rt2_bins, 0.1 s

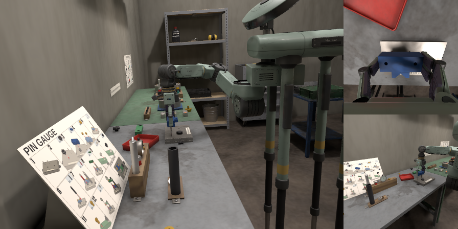R 596 -46 94, -1 1 -100, 18 -98 -1, 90. Base. Camera 371 1189 446, 17 -95 -25, -99 -16 -7

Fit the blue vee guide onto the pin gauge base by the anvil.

0 128 128 127 128 128 128 89 128 128 128
